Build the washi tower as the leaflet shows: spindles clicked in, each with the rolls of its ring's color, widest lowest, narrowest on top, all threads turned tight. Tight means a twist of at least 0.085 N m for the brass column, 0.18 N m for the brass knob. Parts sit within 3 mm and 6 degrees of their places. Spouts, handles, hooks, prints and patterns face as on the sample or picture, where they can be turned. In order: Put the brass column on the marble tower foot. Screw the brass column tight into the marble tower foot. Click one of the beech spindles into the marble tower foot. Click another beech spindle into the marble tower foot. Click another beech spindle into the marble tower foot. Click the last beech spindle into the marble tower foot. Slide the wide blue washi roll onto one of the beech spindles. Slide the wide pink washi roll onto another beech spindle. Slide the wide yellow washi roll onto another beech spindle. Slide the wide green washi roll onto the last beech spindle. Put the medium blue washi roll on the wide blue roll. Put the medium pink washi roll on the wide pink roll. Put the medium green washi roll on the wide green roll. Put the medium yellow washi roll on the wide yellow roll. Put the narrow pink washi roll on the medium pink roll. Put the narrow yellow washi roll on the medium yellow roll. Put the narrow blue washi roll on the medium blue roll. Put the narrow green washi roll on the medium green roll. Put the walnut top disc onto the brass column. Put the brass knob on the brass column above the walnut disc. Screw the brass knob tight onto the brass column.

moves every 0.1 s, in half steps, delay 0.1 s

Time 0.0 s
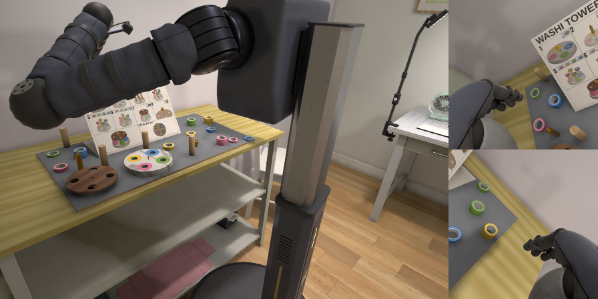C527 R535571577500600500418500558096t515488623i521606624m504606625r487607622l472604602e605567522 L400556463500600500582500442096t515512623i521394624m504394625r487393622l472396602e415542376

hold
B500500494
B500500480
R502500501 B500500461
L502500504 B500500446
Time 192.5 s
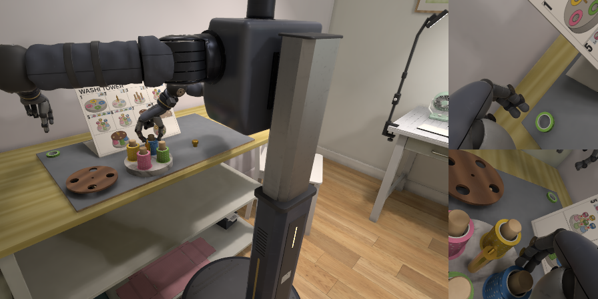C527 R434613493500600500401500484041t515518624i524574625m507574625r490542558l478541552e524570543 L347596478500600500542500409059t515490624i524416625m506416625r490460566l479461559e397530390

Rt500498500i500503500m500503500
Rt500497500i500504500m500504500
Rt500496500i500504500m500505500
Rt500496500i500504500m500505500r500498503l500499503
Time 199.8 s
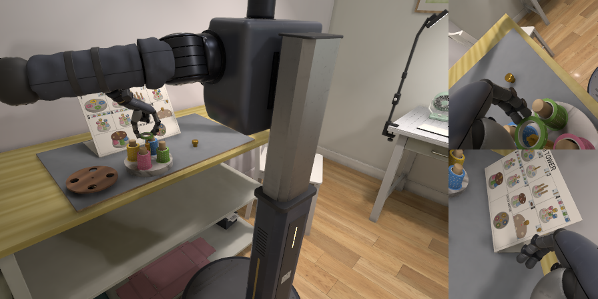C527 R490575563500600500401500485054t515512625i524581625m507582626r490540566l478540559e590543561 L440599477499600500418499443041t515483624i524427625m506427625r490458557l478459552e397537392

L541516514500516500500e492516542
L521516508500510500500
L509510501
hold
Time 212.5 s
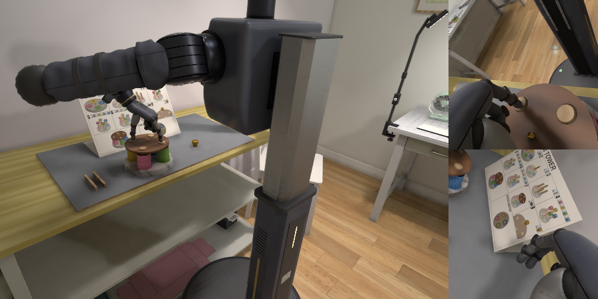C527 R490575563500600500401500485054t515512625i524581625m507582626r490540566l478540559e590543561 L434606480500600500400500503060t515505625i515403625m506455565r490459558l478459552e395542409

L500476500
L500470500i500498500m500501504r500500502l500500502
L500472500t500501499m500500506r500502503l500501503
L501482498t500502500m500500506r500501506
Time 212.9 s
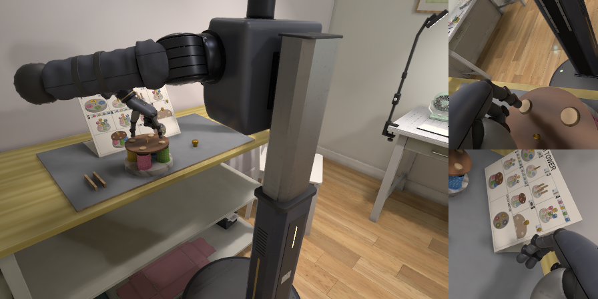C527 R490575563500600500401500485054t515512625i524581625m507582626r490540566l478540559e590543561 L434601480500600500400500503060t515504625i515402625m506456567r490459559l478459553e395541408

Lm500500505l501502503
L500500500t500501500m500501504l501501503
Lr500500502l501501503
Lm500500501r500500502
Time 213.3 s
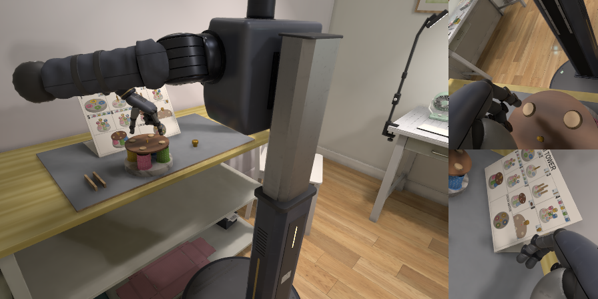C527 R490575563500600500401500485054t515512625i524581625m507582626r490540566l478540559e590543561 L434600480500600500400500503062t515506625i515401625m506457574r490460564l479461557e395540408

Lt500501500i502498500m500500504l500499501
Lt500503500i504496500m499495523
Lt500505499i507495499m499472544l500499501
Lt500505498i507495499m500448543l500500501
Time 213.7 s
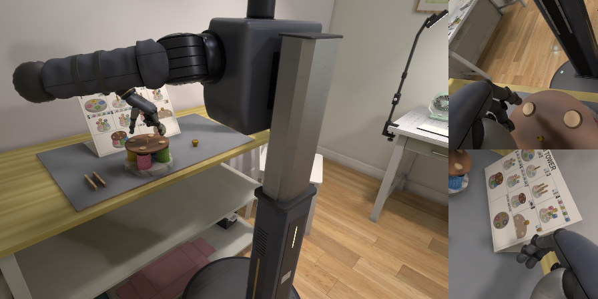C527 R490575563500600500401500485054t515512625i524581625m507582626r490540566l478540559e590543561 L434600480500600500400500503070t515509624i519397625m505451600r490460566l478460558e395540408

Lm501445525
Lt500502499m501467506
Lm501484500
hold
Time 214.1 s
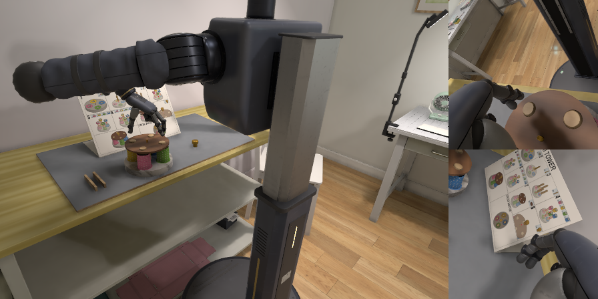C527 R490575563500600500401500485054t515512625i524581625m507582626r490540566l478540559e590543561 L434600480500600500400500503096t515512623i524394624m506397625r490460566l478461559e395540408

hold
hold
L511496512500496500500t500492502i500503501m500504500e498494511
L525494528500490500500t500482501i500512501m500513500e498496522
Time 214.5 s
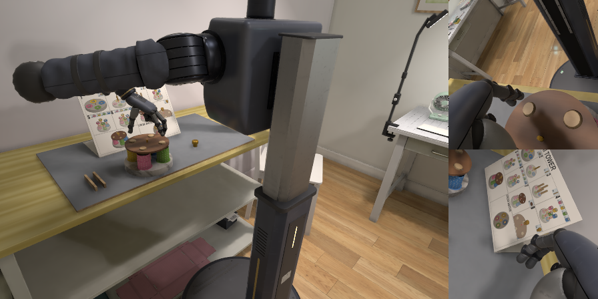C527 R490575563500600500401500485054t515512625i524581625m507582626r490540566l478540559e590543561 L435599481500600500400500502096t515510623i524394624m506395625r490460566l478461559e395540409

L541498544500482500500t500483501e500504538
L551504558500478500500t500488500i500512500m500512500e502510546
L560508566500476500500t500487500i500511500m500512500e505514557
L564514568500474500500t500492500i500512500m500512500e509516562
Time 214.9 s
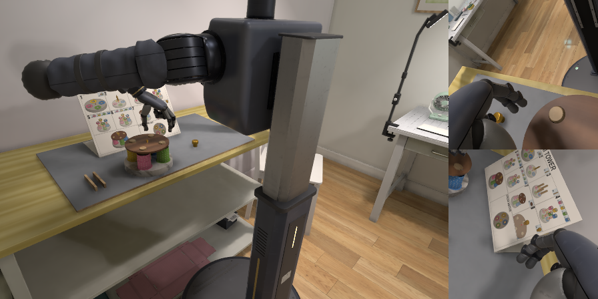C527 R490575563500600500401500485054t515512625i524581625m507582626r490540566l478540559e590543561 L445600492500600500401500487065t515491624i524411626m506411625r490460566l478461559e395542419

L565520569500472500500t500493500i500511500m500512500e510514563
L565522569500472500500t500496500i500505500m500505500
L564526568503472499500i500505500m500505500
L562530567503472499500t500501500i500501500m500501500
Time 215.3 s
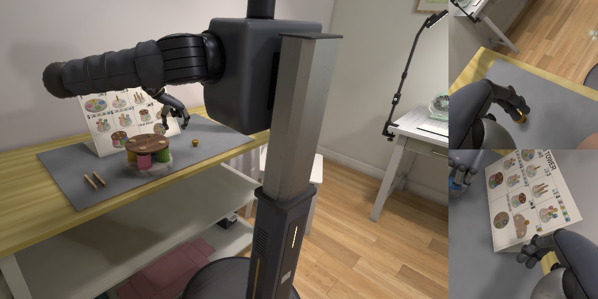C527 R490575563500600500401500485054t515512625i524581625m507582626r490540566l478540559e590543561 L459605507500600499406500467047t515484624i523421626m506422625r490460566l478461559e398545434

L560536566502472501500t500496500i500504500m500503500r500499499l501500499
L558540562500472500500t500499500i500501500m500501500r500499500l501500500
L547544550500476500500t500494500i500503500m500503500r500500499l500500499
L533540537503482499500t500501500i500501500m500500501r500500501l500500501e523518535
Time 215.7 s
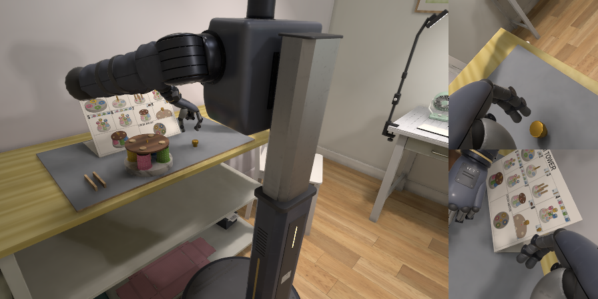C527 R490575563500600500401500485054t515512625i524581625m507582626r490540566l478540559e590543561 L471613520500600499414499449042t515481624i523424626m506425625r490459565l479461559e405551447

L519534519503488499500t500501500m500499500
L507522507502492501500m500499500
L502512501
L500504500
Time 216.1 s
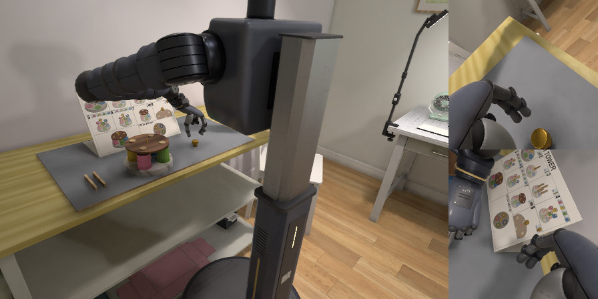C527 R490575563500600500401500485054t515512625i524581625m507582626r490540566l478540559e590543561 L474618523500600500417500443043t515482624i523425626m506424625r490460566l479461559e407553449

hold
hold
L499510502t500496500i500504500m500504500
L497520501500498500500i500502500m500502500r500500499
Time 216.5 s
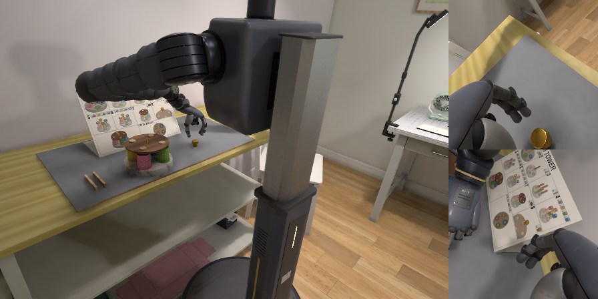C527 R490575563500600500401500485054t515512625i524581625m507582626r490540566l478540559e590543561 L473619523500600500417500444041t515482624i523426626m506425625r490460566l479461559e407554449

L500530500t500497500i500503500m500503500r500501500
L500532500t500497500i500502500r500500499
L500528500t500493499i500504499m500504499r500500497l500500498
L500524500t500498500i500502500m500501500r500499500l500501500
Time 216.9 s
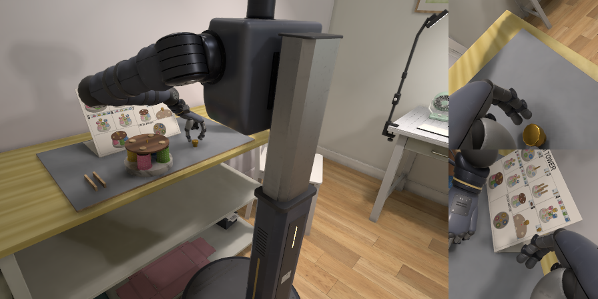C527 R490575563500600500401500485054t515512625i524581625m507582626r490540566l478540559e590543561 L473626524500600500418500443032t515476624i523429625m506428625r490460565l479460559e408557449

L498516499t500501500i500499500r500500501
L498508499t500498500i500503500m500503500
L500504500t500496500i500505500m500505500
L500502500500502500500m500505500
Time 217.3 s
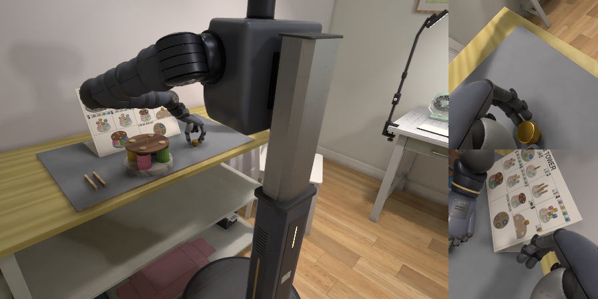C527 R490575563500600500401500485054t515512625i524581625m507582626r490540566l478540559e590543561 L473628524500600500418500443027t515474624i523432625m506432625r490460566l478461559e409558449

Lt500496500i500504500m500505500
L500500500500500500500t500501500i500499500m500505500
Lt500499500i500501500m500501500
Lt500494499i500503499m500501499r500500499l500499499
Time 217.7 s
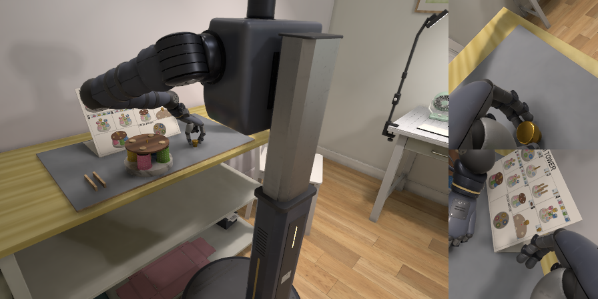C527 R490575563500600500401500485054t515512625i524581625m507582626r490540566l478540559e590543561 L473628524500600500418500443025t515474625i524433626m506435626r490460566l478462559e409558449

Lr500500497l501499498
Ll501500497
Li499503499m500503499r500500497l501500497
Lr500500497
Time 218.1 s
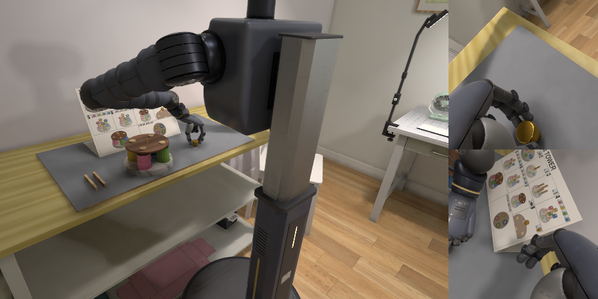C527 R490575563500600500401500485054t515512625i524581625m507582626r490540566l478540559e590543561 L473628524500600500418500443023t515473625i524434625m506434625r490460563l479461557e409558449

Lr500499498l500499498
Lt501494498r500499498
Ll500499499
Li500504499r500499498l500499499
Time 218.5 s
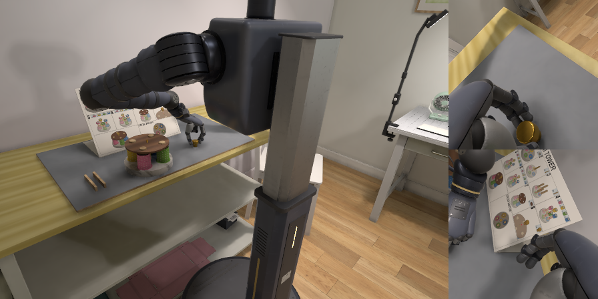C527 R490575563500600500401500485054t515512625i524581625m507582626r490540566l478540559e590543561 L473628524500600500418500443023t515472624i523434625m506435625r490459560l479460555e409558449

hold
L500496500l500500499
L499480497
L496460495501496498500t501493499
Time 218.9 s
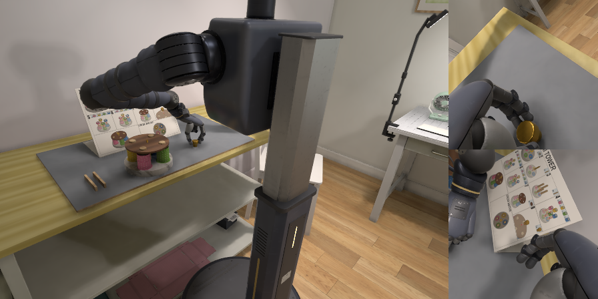C527 R490575563500600500401500485054t515512625i524581625m507582626r490540566l478540559e590543561 L473627523500600500418500443023t515473624i524434625m506435625r490458559l478459553e409558449

L483440482500488500500
L467430466500480500500m500503499r500499499e460452454
L453428447500476500500l500500499e454452429
L441432435500474500500e457458410
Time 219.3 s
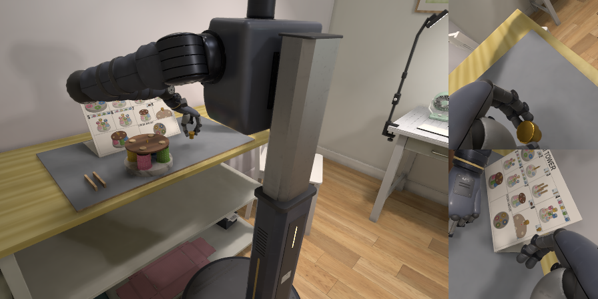C527 R490575563500600500401500485054t515512625i524581625m507582626r490540566l478540559e590543561 L467613517500600500426500433023t515472624i524434625m506435625r490458558l478459553e401549439

L436438429500474500500e464460400
L434444428500474500500e472460393
L433452426498472499500e483464388
L430460423498472499500e491462382
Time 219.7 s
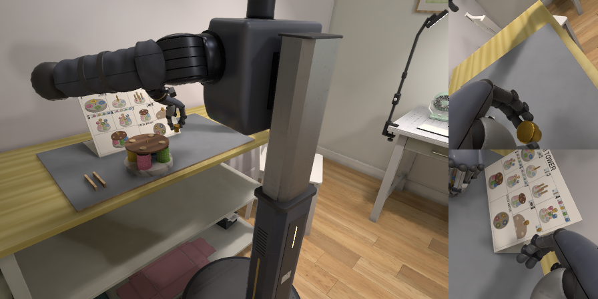C527 R490575563500600500401500485054t515512625i524581625m507582626r490540566l478540559e590543561 L453601501500600500441500419023t515472624i524434625m506435625r490457558l478459552e395541416

L428468422500474500500
L428478422500474500500
L437492430497478501500
L449508445497482501500
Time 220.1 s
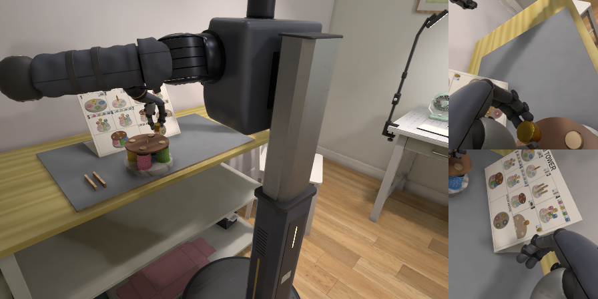C527 R490575563500600500401500485054t515512625i524581625m507582626r490540566l478540559e590543561 L438596485500600500457501410023t515472624i524434625m506435625r490457558l478459552e397534390

L468518468500488500500
L486520484500492500500
L496512495
hold
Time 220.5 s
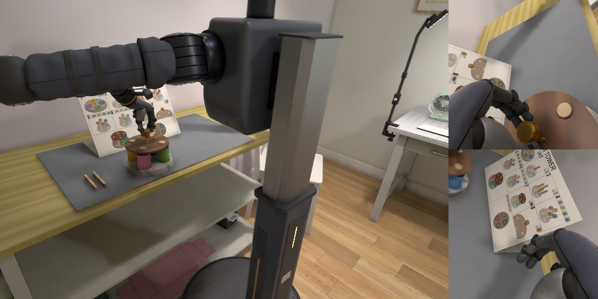C527 R490575563500600500401500485054t515512625i524581625m507582626r490540566l478540559e590543561 L433599480500600500464500407023t515472624i524434625m506435625r490457558l478459552e400534384

L500500500
hold
L500500500
L499502502
L499504502
L500504500
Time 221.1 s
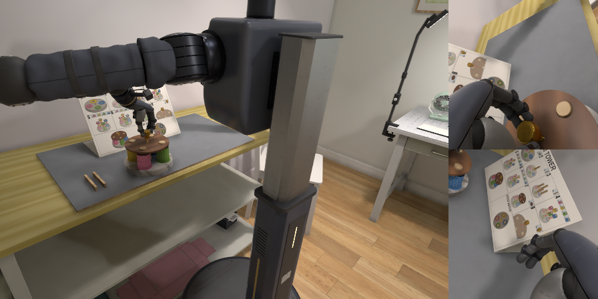C527 R490575563500600500401500485054t515512625i524581625m507582626r490540566l478540559e590543561 L433600480500600500463500407023t515472624i524434625m506435625r490457558l478459552e399534384

hold
hold
hold
L500500500
L498502499
